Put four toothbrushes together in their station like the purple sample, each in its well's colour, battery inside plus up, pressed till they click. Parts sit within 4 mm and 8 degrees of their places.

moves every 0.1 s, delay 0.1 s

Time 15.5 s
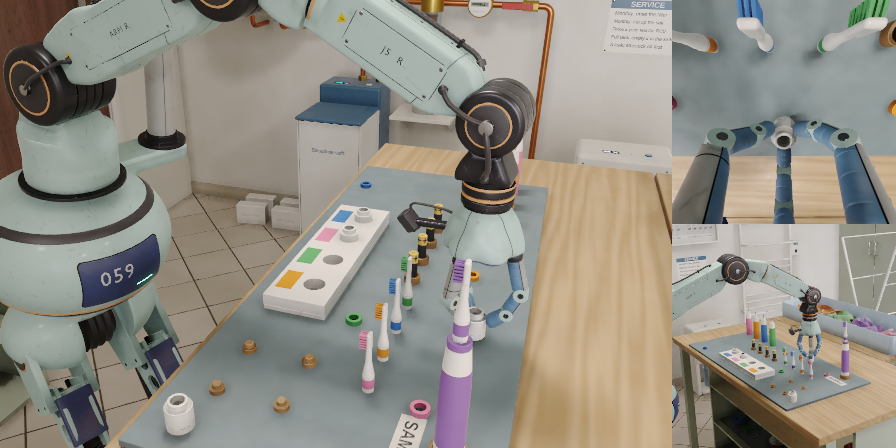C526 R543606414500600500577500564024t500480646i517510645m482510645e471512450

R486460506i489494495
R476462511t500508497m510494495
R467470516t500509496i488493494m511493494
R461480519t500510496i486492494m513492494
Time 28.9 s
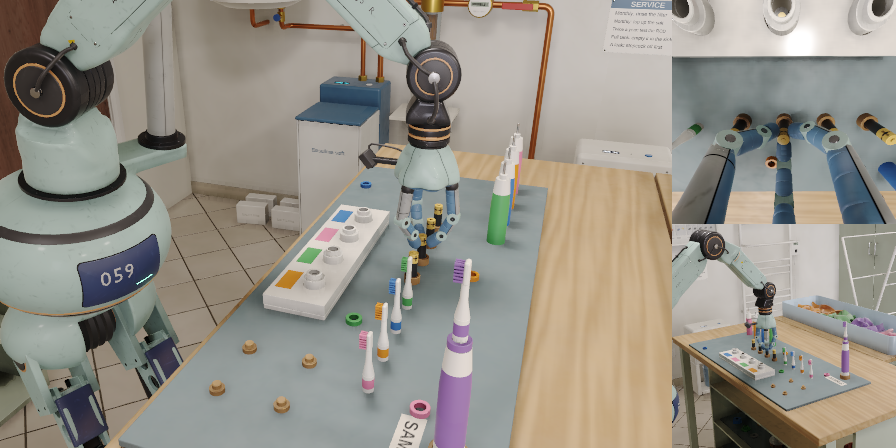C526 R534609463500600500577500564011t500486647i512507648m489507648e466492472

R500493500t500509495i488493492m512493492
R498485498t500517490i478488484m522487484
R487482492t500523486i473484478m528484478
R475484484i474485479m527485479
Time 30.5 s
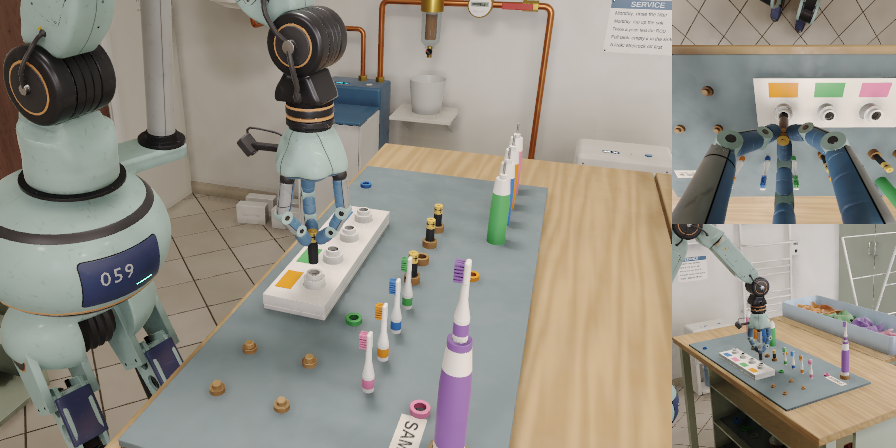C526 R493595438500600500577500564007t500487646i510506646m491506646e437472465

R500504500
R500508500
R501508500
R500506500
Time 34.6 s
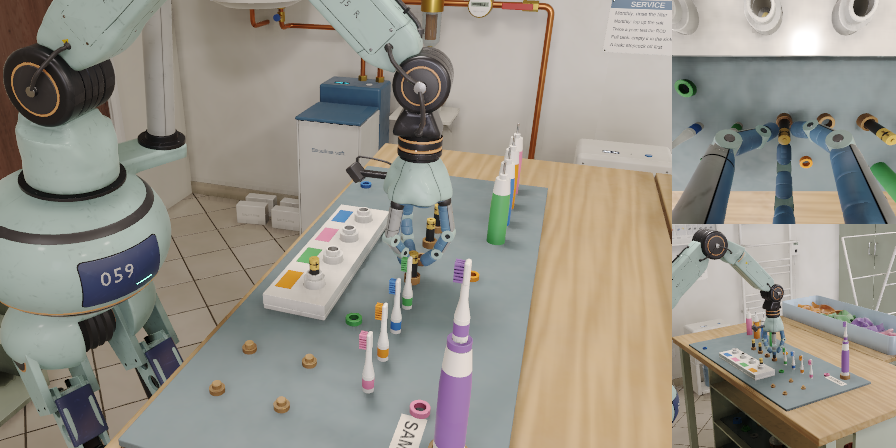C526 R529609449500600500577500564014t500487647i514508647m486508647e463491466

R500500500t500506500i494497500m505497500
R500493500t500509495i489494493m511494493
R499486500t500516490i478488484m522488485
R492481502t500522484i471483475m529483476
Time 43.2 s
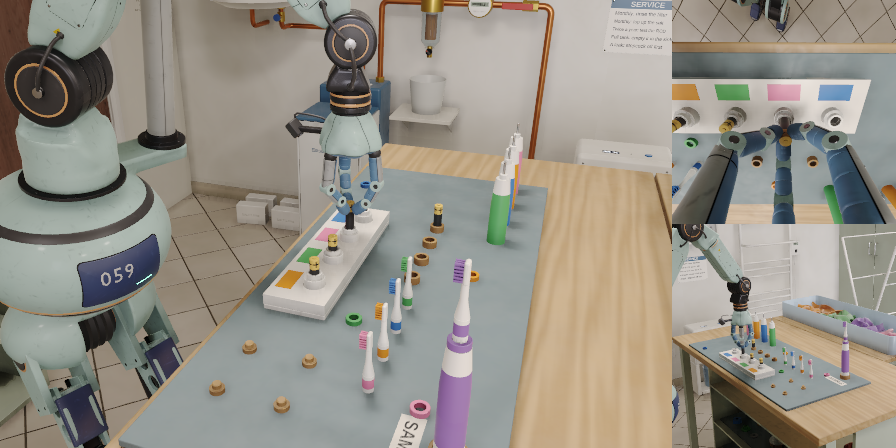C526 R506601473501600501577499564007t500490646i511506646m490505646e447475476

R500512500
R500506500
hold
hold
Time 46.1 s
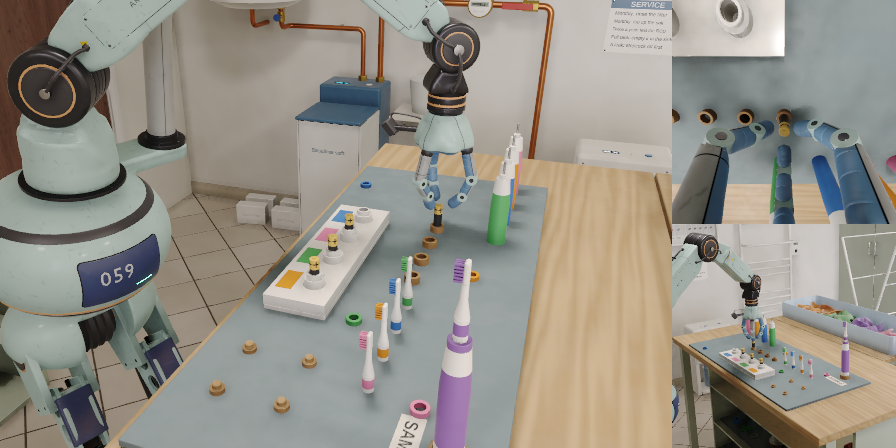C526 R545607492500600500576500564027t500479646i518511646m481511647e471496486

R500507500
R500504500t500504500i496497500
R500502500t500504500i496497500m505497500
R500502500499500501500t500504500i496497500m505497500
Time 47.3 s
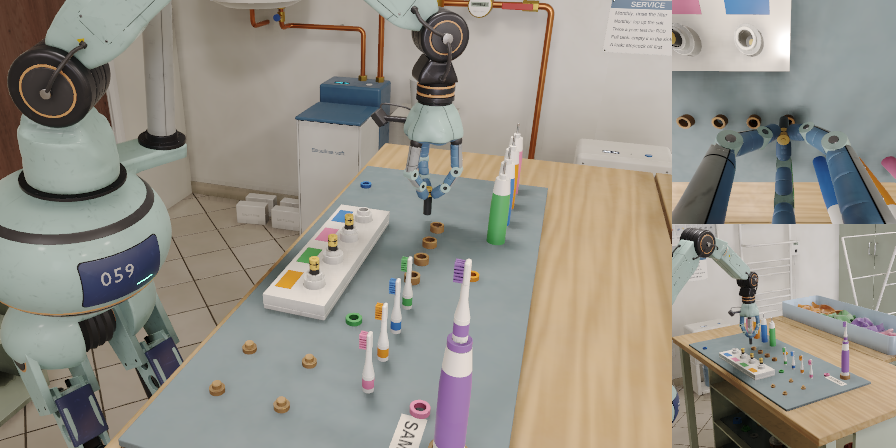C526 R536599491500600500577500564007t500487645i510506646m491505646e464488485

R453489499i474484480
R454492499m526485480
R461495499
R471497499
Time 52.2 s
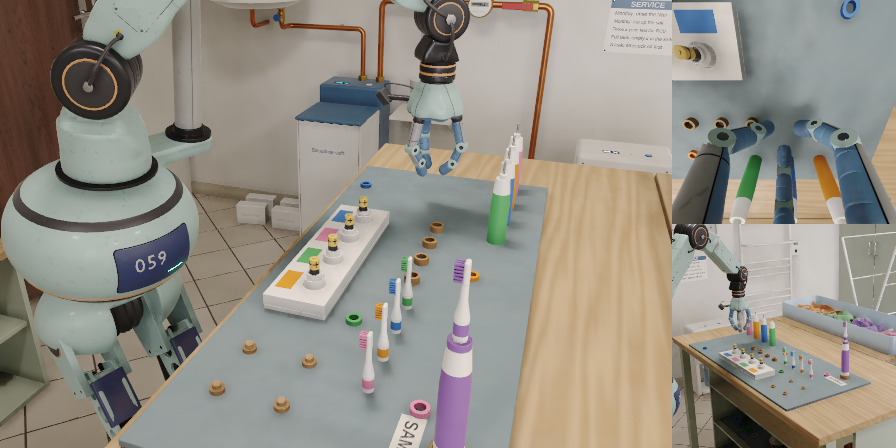C526 R546597511500600500577501564027t500479647i518510646m481511646e476485502

B503532500
B503528500
B502524500
B501518501
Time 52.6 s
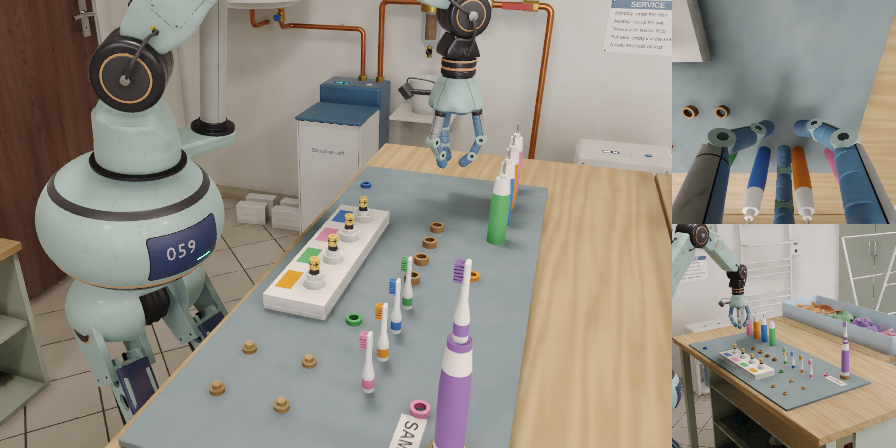C526 R556597522499600500577501564027t500479647i518510646m481511646e485485511

B501512501
B501506500
hold
hold
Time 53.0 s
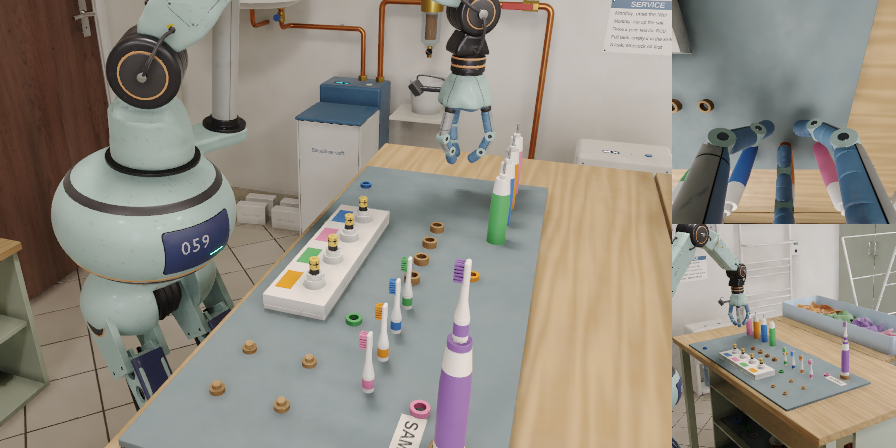C526 R559597524499600500577501564027t500479647i518510646m481511646e487485514

hold
R500500500
hold
hold
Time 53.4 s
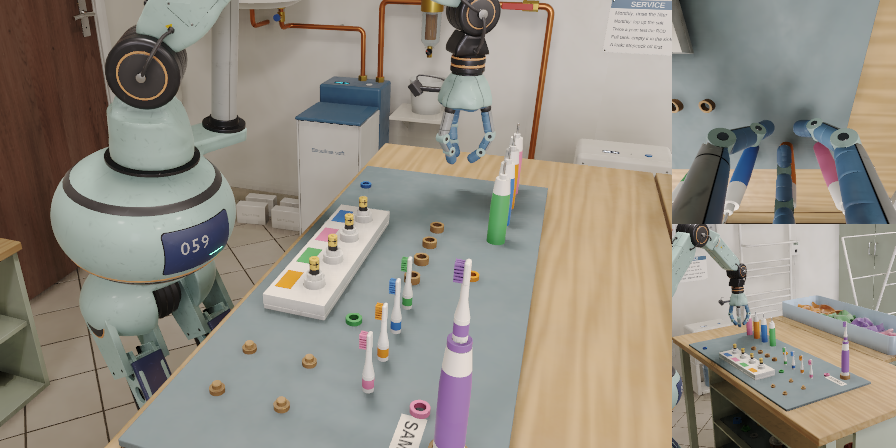C526 R558597524499600500577501564027t500479647i518510646m481511646e487485514

hold
R511491504t500492499i507504500m493504500
R523481509t500492499
R533475513t500493500
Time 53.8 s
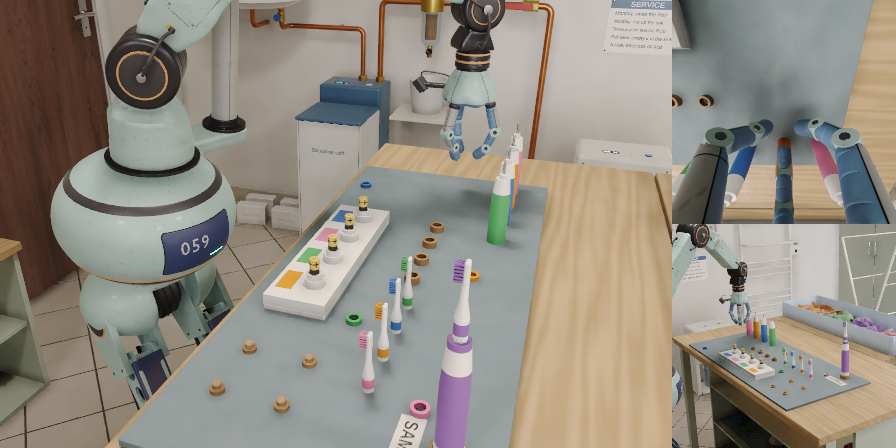C526 R563592526499600500577501564037t500473646i523513646m477514646e489487515

R539471515
R541471516
R540475515
R533487512
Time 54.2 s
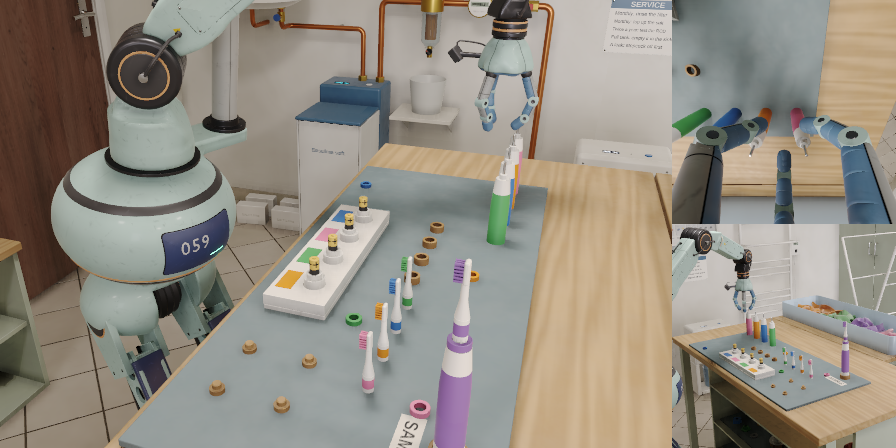C526 R583579533499600500577501564043t500470647i525514646m474515646e498497519

R523499509
R512502505
hold
hold
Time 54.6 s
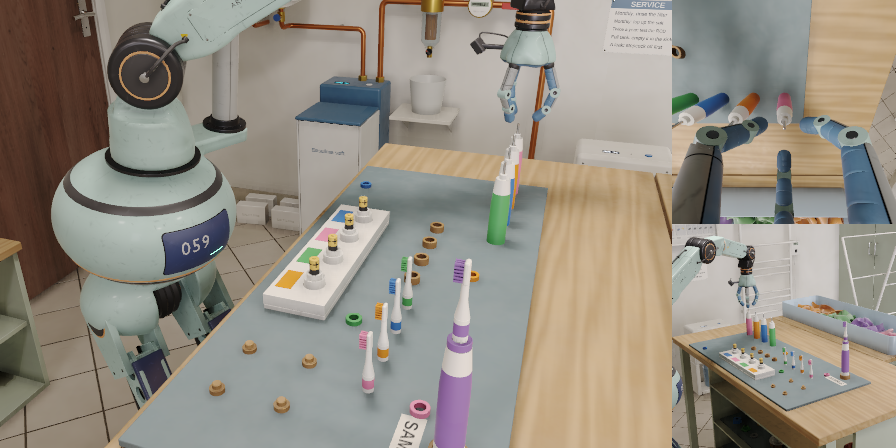C526 R587580535499600500577501564043t500470647i525514646m474515646e503504521

hold
R500511500
R500524500
R500539500
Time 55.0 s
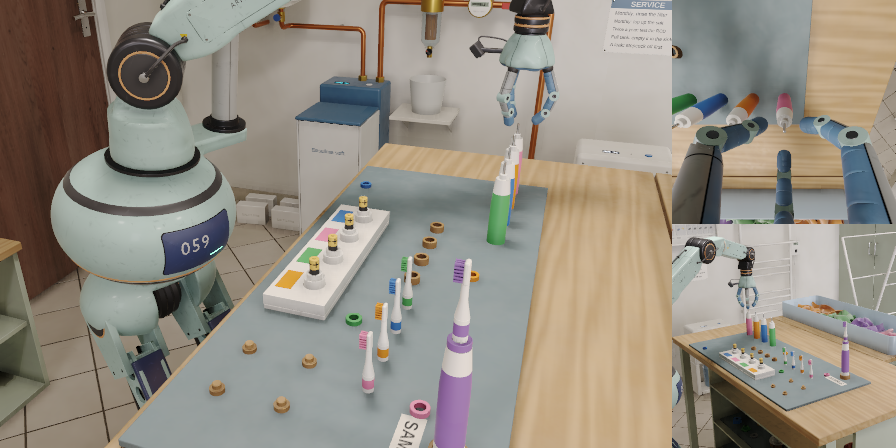C526 R587585535499600500577501564043t500470647i525514646m474515646e503505521

R500549501
R500543501
R500529500t500505500i496498500m504498500
R500516499
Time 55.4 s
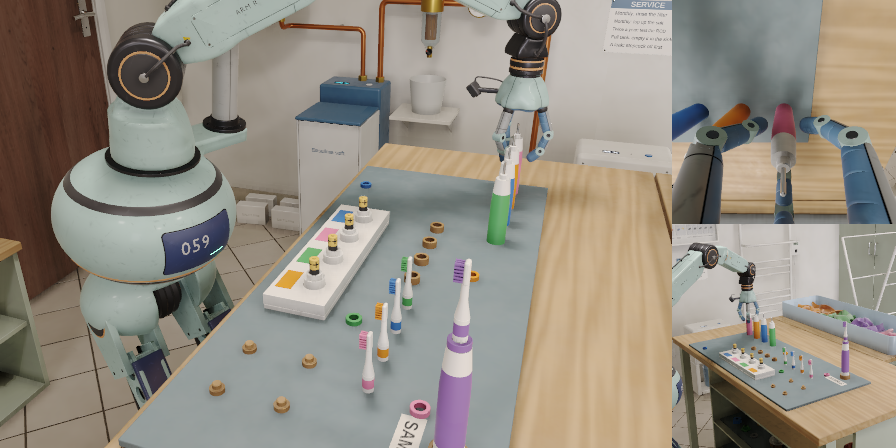C526 R587603535499600500577501564039t500473647i524514646m476514646e506511522

R500507500t500505500m504498500
R500502500t500505500i496498500m504497500
R500501500t500505500i496498500m504497500
R500501500t500505500i496498500
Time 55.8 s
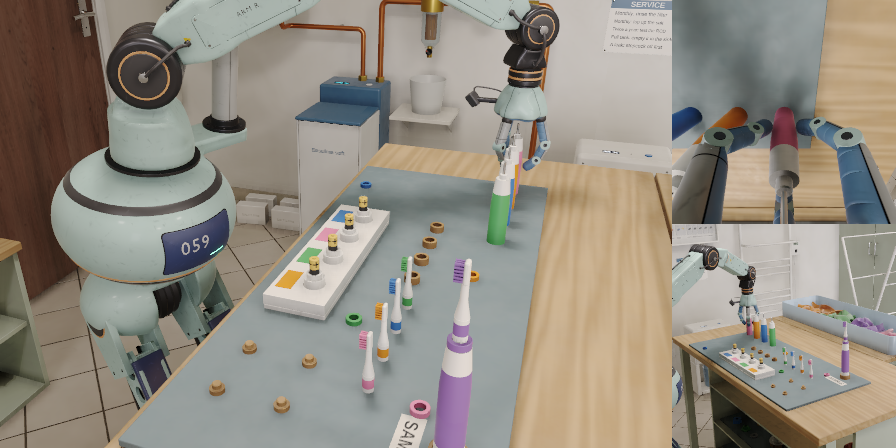C526 R587605535499600500577501564028t500479647i519511646m480511646e507511522

R500500500t500505500i496498500m504498500
R500492500t500501500i499500500m501500500
R497484500t500509495i489493494m511493494
R484481497t500517491i478487487m522487487
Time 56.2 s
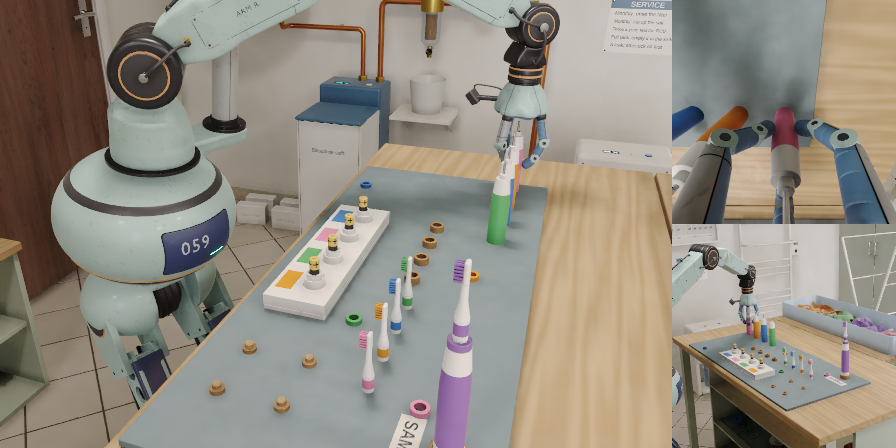C526 R586601535500600500577501564025t500480647i518511647m481511647e506509521

R470482494t500523487i472483481m528483481
R459484491m527484482
R452488489
R451490484i473485482
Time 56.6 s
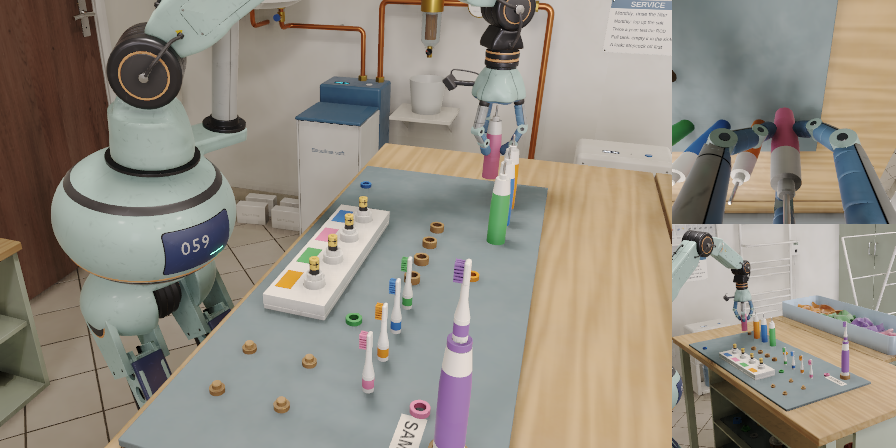C526 R570595531500600500577500564023t500482646i517510646m483510646e494492518

R452490480
R455490475
R457490470
R460491466
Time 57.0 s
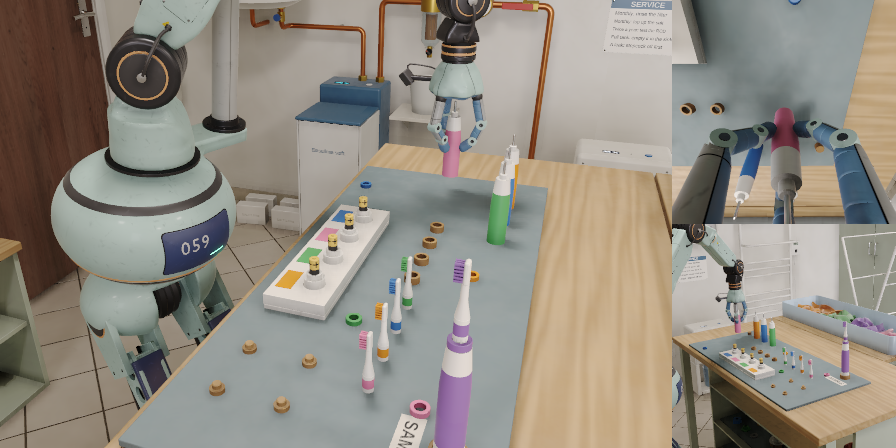C526 R550590521500600500577500564023t500482646i517510646m483510646e479478511

R462491464
R465491463
R465490461
R467491461
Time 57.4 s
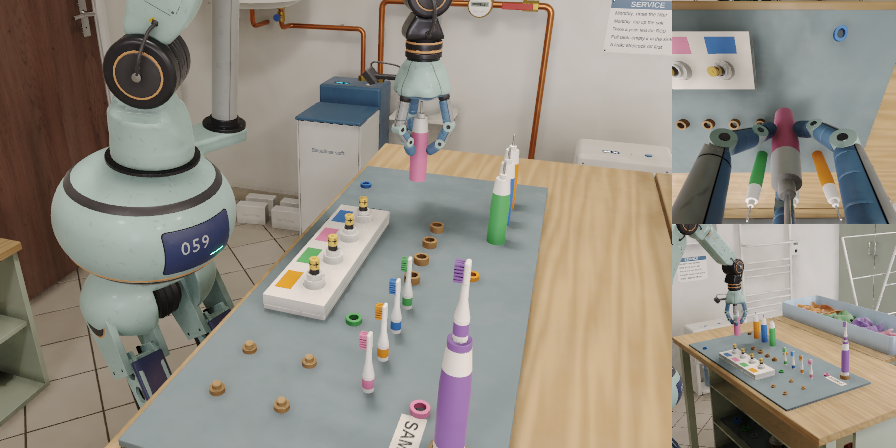C526 R533586505500600500577500564023t500482646i517510646m482510646e465470505

R467491459
R467491459
R466492460
R467495460
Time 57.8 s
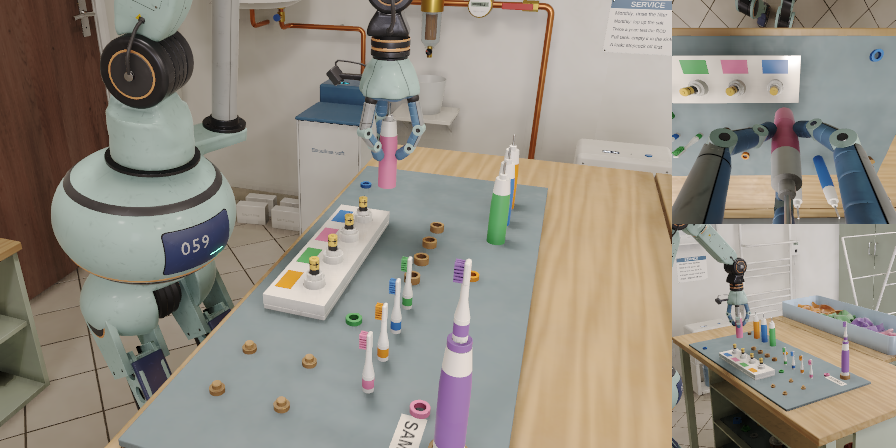C526 R516583485500600500577500564023t500482646i517510646m482510646e452465502

R469499462
R475506469
R483510479
R492508488
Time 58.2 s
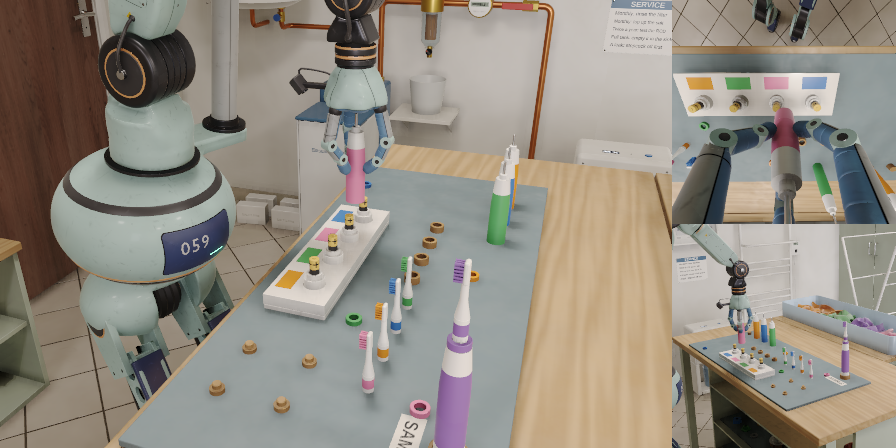C526 R506585474500600500577500564023t500482646i517510646m482510646e447464500

R498503496
R500500500500500500500
hold
Rt500520489m528485482
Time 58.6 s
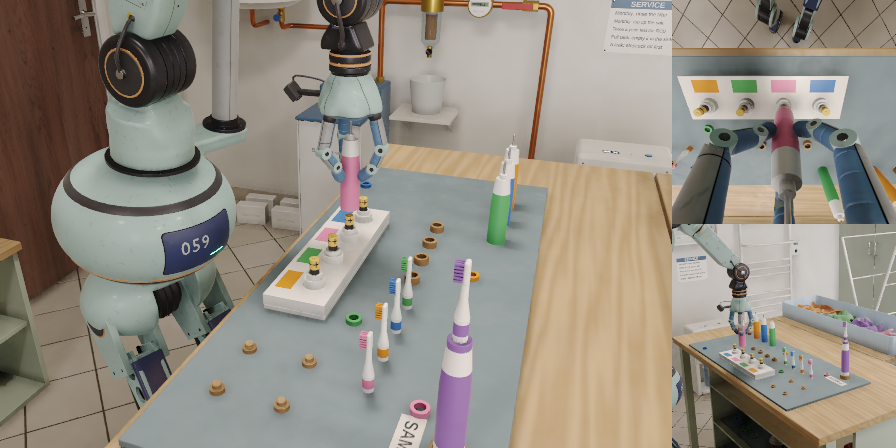C526 R506585473500600500577500564023t500482646i517510646m482510646e447464499

R500501499
R500506499
R500511500
R500514500
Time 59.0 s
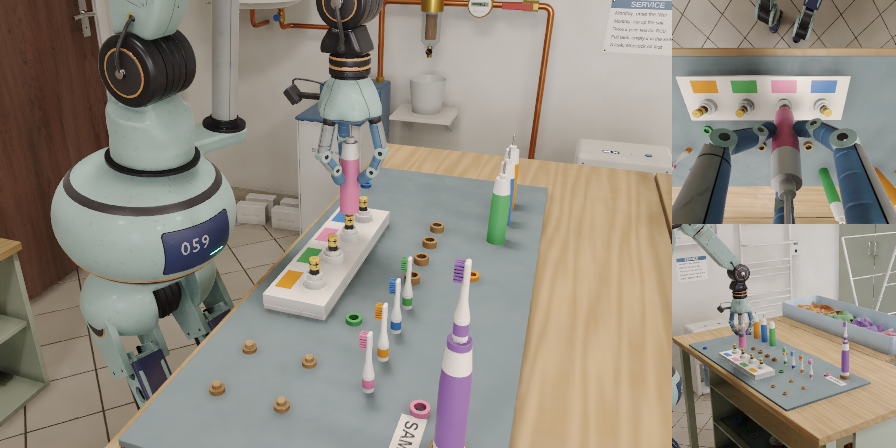C526 R506589473500600500577500564023t500482646i517510646m483510646e449465499

R500515500
R500512500
R500508500
R500506500
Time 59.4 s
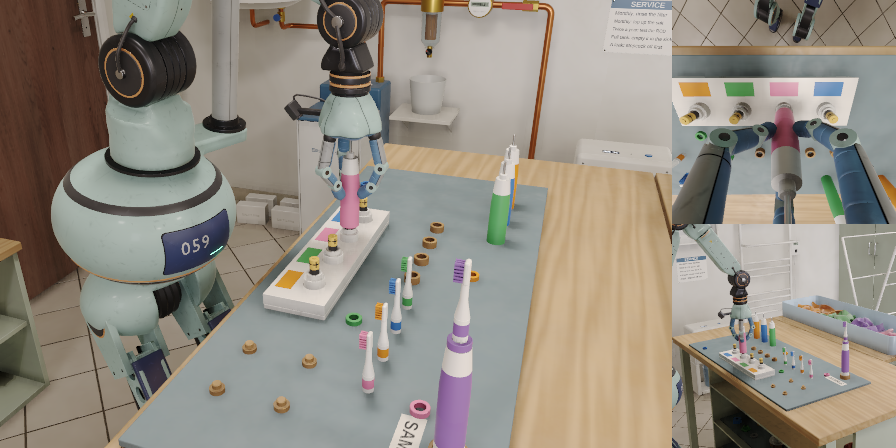C526 R506594473500600500577500564023t500482646i517510646m483510646e453466497

R500506500i472486481
R500506500
R500506500
R500504500
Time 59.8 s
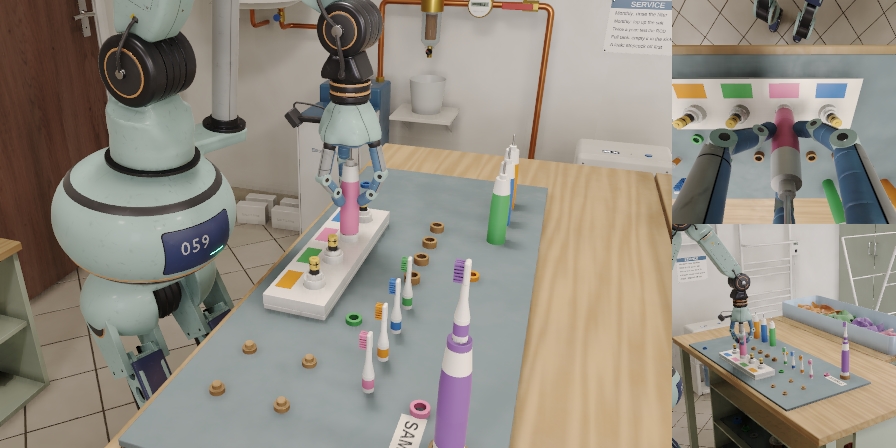C526 R506596473500600500577500564022t500482645i517510645m483510646e454467496

hold
R500499500
R500495500
R500494500
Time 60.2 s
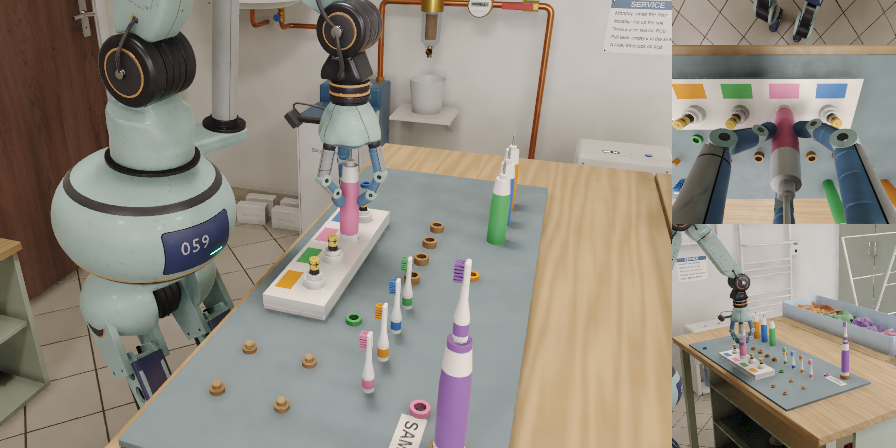C526 R506595473500600500577500564022t500482645i517510645m482510646e454467496

hold
hold
hold
R500503500
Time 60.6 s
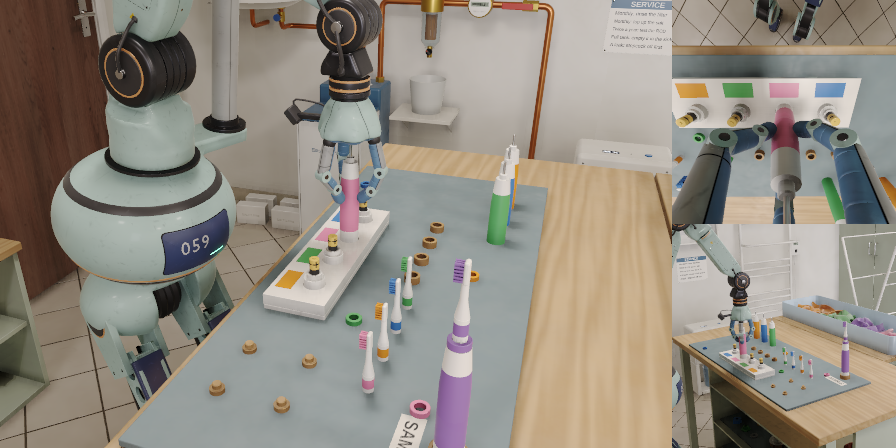C526 R506594473500600500577500564022t500482645i517510645m482510646e453467497

R500505500t500515492i478489487m522489487
Rt500505498i492496497m508496497
Rt500499500i501500500m499500500
R500499500t500497500i502501500m497501500
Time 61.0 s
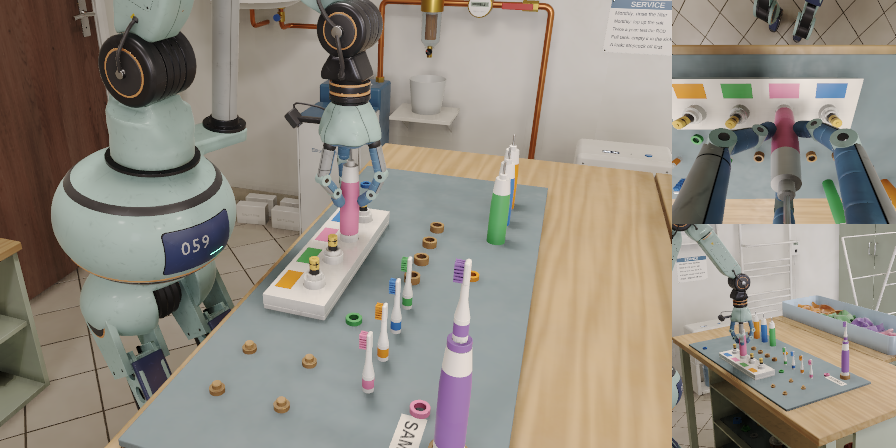C526 R506596473500600500577500564025t500481646i518511646m481511646e454467496

R500496500t500495500i504502500m496502500
R500485500t500491500i507504500m494504500
R500473500
R500463500i504502500
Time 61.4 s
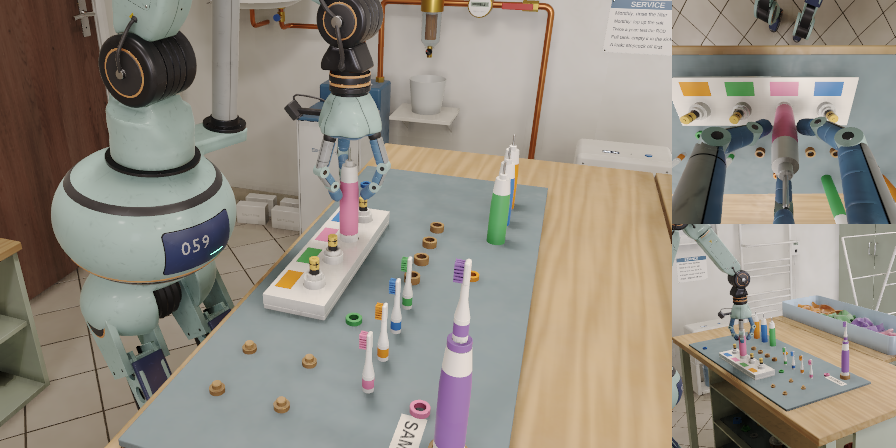C526 R506589473500600500577500564039t500472646i524514646m476514646e450465498

R502459500
R512468498
R524481495
R538490492
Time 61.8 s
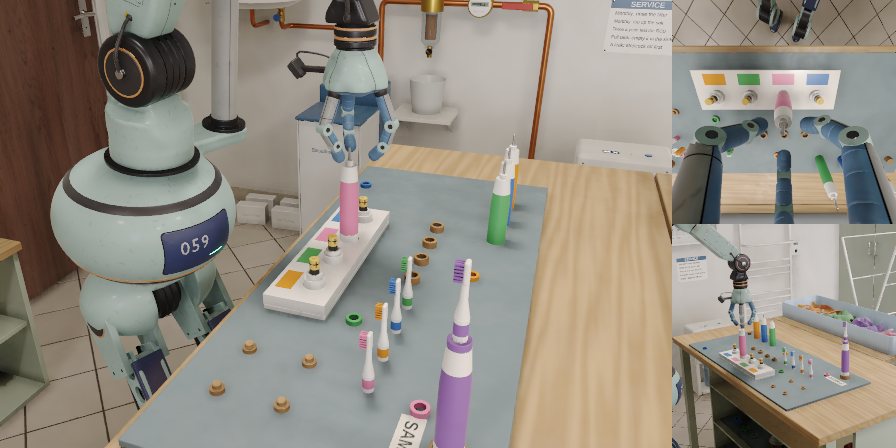C526 R511575472500600500577500564043t500471646i526514646m474515646e445463501

R548495491
R552499492
R552500492
R552500495
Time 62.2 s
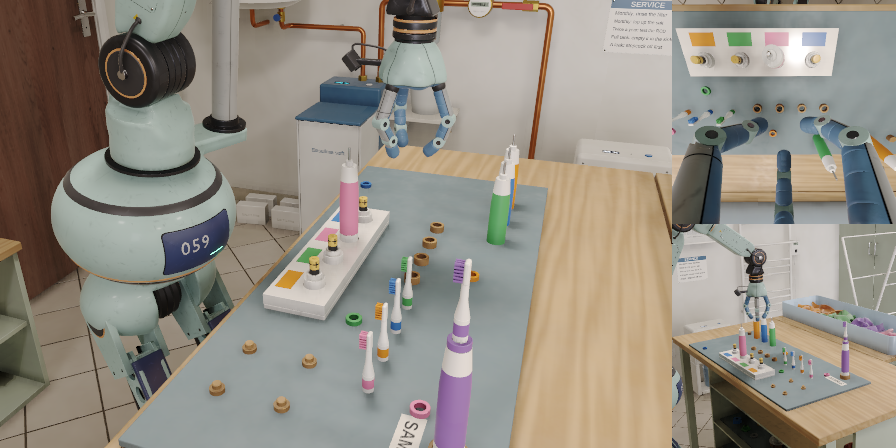C526 R533574468499600501577500564043t500471646i526514646m474515646e462470495

R552500499
R551500507
R548500516
R544503526
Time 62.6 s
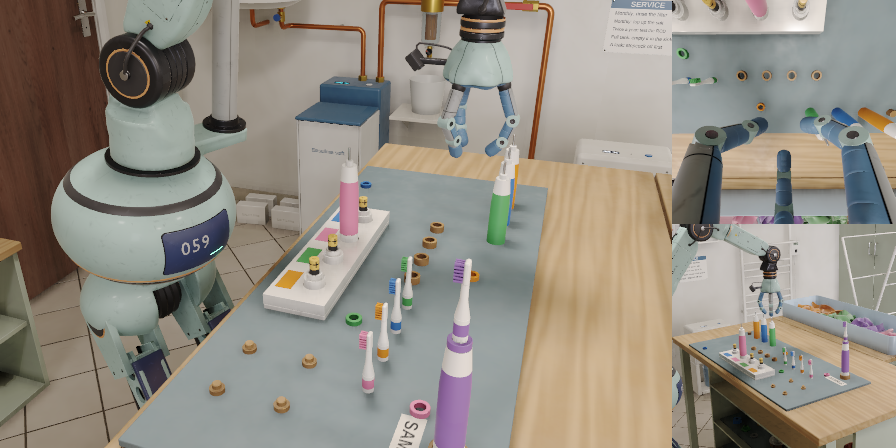C526 R555573471499600500577501564043t500471646i526514646m474515646e478480494

R536506532
R524513526
R514517516
R507512507
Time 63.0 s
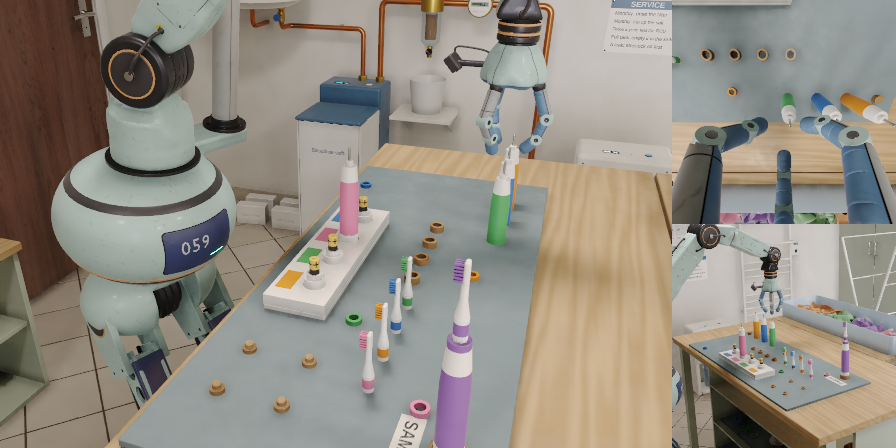C526 R567579481499600500577501564043t500471646i526514646m474515646e487487497

R502504502500499499500
hold
hold
R500511499
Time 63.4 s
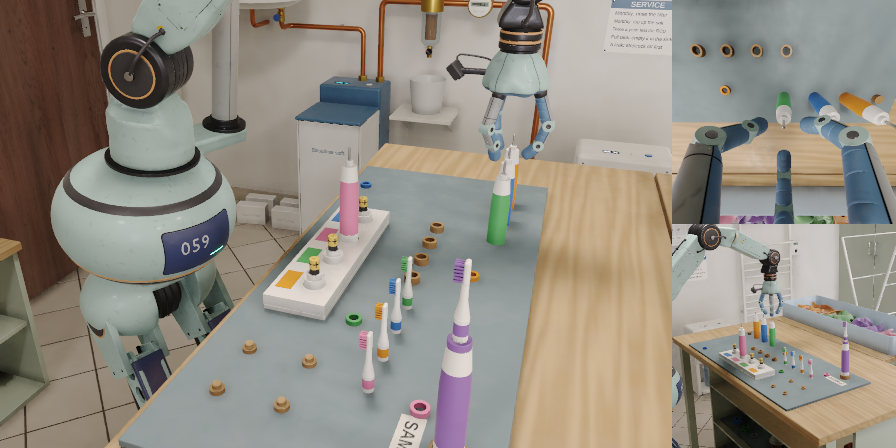C526 R568580482500600500576500565043t500471646i526514646m474515646e487487497

R500525499
R499540500
R500548500
R500542500t500500501i500500501
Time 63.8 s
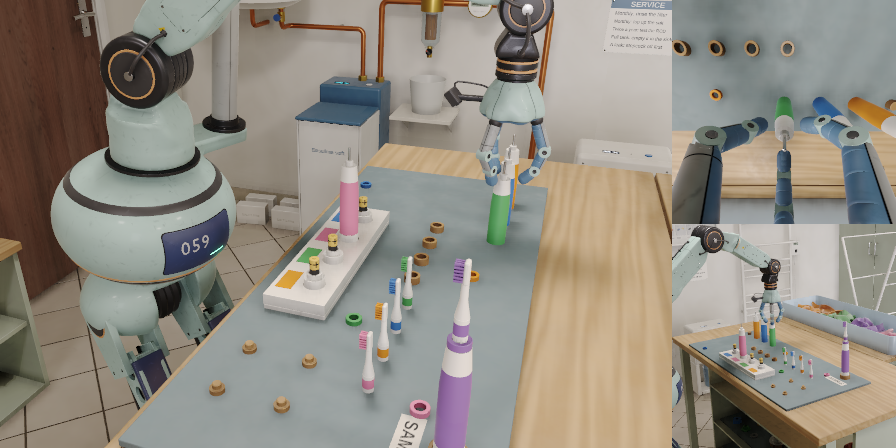C526 R568598482500600500576500565043t500471646i526514646m474515646e492492496

R500530500t500503500i497498500m504498500
R499517500t500504500i496498500
R499507500t500505500i496498500m504498500
R500502500t500504500i496498500m504498500
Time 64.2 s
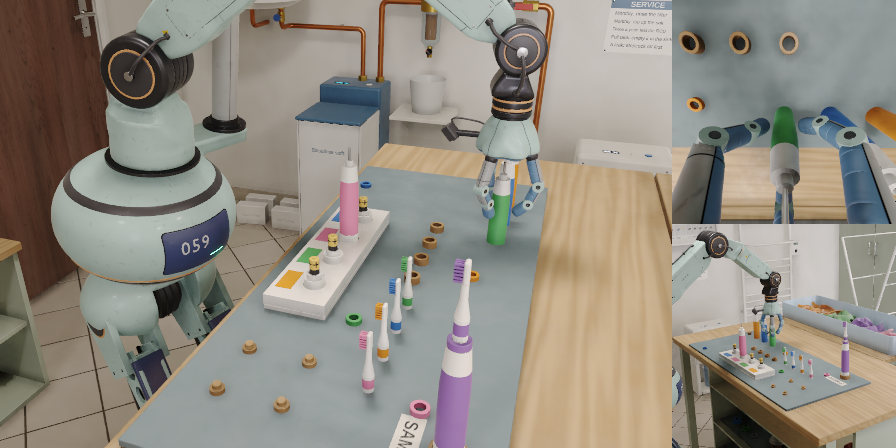C526 R567604482500600500576500565035t500474646i523513646m478513646e495496495

R500501500t500504500i496498500m504498500
R500501500t500504500i496498500m504498500
R500500500t500504500i496498500m504498500
R500492500t500504500i498499500m504497500
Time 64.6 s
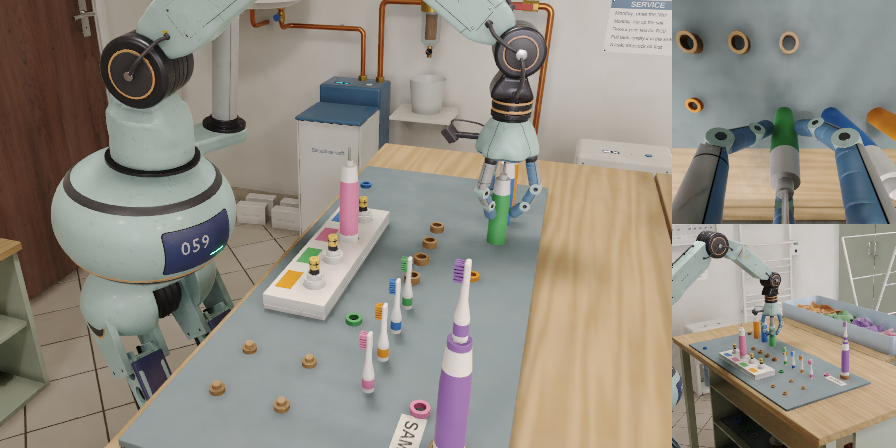C526 R567604482500600500576500565027t500479647i519511647m481511647e495496495

R498484498t500504498i494497497m505496497
R488480491t500512494i483490491m516490491
R477481482t500520489i474485483m526485483
R468482474t500522488i472484481m527485481
